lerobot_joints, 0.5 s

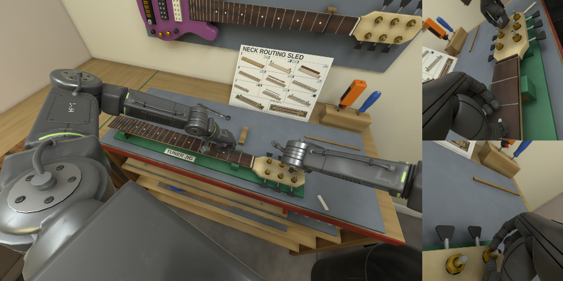R joints 87 14 -118 92 50 -78 123, 535 -54 63, 0 0 -100, 86 -51 0, 6, tips 11 26 91, 16 51 93, 6 38 53, -9 36 47, -18 35 43. L joints 78 66 -107 119 56 -33 24, 447 197 81, 0 0 -100, -73 68 0, 19, tips 13 -23 104, 17 -55 105, 3 -56 105, -11 -56 102, -23 -58 92. Torso joints 855. Base. Head 33 52. Camera 114 42 618, 51 34 -79, 55 -84 0
{"right_j1.pos": 86.5, "right_j2.pos": 14.3, "right_j3.pos": -118.3, "right_j4.pos": 92.3, "right_j5.pos": 49.6, "right_j6.pos": -78.3, "right_j7.pos": 123.4, "right_grip.pos": 7, "right_thumb_x.pos": 10.6, "right_thumb_y.pos": 26.0, "right_thumb_z.pos": 91.0, "right_index_x.pos": 16.1, "right_index_y.pos": 50.8, "right_index_z.pos": 92.9, "right_middle_x.pos": 5.7, "right_middle_y.pos": 38.1, "right_middle_z.pos": 52.6, "right_ring_x.pos": -8.9, "right_ring_y.pos": 36.2, "right_ring_z.pos": 46.8, "right_little_x.pos": -18.3, "right_little_y.pos": 35.4, "right_little_z.pos": 42.8, "left_j1.pos": 78.1, "left_j2.pos": 66.2, "left_j3.pos": -107.2, "left_j4.pos": 118.5, "left_j5.pos": 55.6, "left_j6.pos": -32.8, "left_j7.pos": 24.3, "left_grip.pos": 24, "left_thumb_x.pos": 12.9, "left_thumb_y.pos": -23.5, "left_thumb_z.pos": 104.0, "left_index_x.pos": 17.4, "left_index_y.pos": -55.0, "left_index_z.pos": 104.8, "left_middle_x.pos": 3.1, "left_middle_y.pos": -56.0, "left_middle_z.pos": 105.0, "left_ring_x.pos": -10.6, "left_ring_y.pos": -56.1, "left_ring_z.pos": 102.3, "left_little_x.pos": -23.1, "left_little_y.pos": -58.1, "left_little_z.pos": 91.6, "t1.pos": 854.6, "forward.pos": 0.0, "left.pos": 0.0, "turn_left.pos": 0.0, "pan.pos": 33.4, "tilt.pos": 52.1}

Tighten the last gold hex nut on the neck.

{"right_j1.pos": 93.5, "right_j2.pos": 14.1, "right_j3.pos": -122.4, "right_j4.pos": 96.1, "right_j5.pos": 53.7, "right_j6.pos": -74.8, "right_j7.pos": 123.3, "right_grip.pos": 18, "right_thumb_x.pos": 12.3, "right_thumb_y.pos": 20.1, "right_thumb_z.pos": 91.1, "right_index_x.pos": 15.0, "right_index_y.pos": 57.8, "right_index_z.pos": 91.9, "right_middle_x.pos": 5.7, "right_middle_y.pos": 37.1, "right_middle_z.pos": 57.6, "right_ring_x.pos": -8.9, "right_ring_y.pos": 35.2, "right_ring_z.pos": 47.8, "right_little_x.pos": -18.3, "right_little_y.pos": 35.4, "right_little_z.pos": 44.8, "left_j1.pos": 77.9, "left_j2.pos": 66.6, "left_j3.pos": -107.0, "left_j4.pos": 118.8, "left_j5.pos": 55.7, "left_j6.pos": -32.8, "left_j7.pos": 24.0, "left_grip.pos": 29, "left_thumb_x.pos": 12.4, "left_thumb_y.pos": -20.2, "left_thumb_z.pos": 104.5, "left_index_x.pos": 18.3, "left_index_y.pos": -57.7, "left_index_z.pos": 106.0, "left_middle_x.pos": 3.1, "left_middle_y.pos": -55.2, "left_middle_z.pos": 105.2, "left_ring_x.pos": -10.7, "left_ring_y.pos": -56.0, "left_ring_z.pos": 102.3, "left_little_x.pos": -23.0, "left_little_y.pos": -58.0, "left_little_z.pos": 91.6, "t1.pos": 852.1, "forward.pos": 0.0, "left.pos": 0.0, "turn_left.pos": 0.0, "pan.pos": 33.3, "tilt.pos": 52.1}
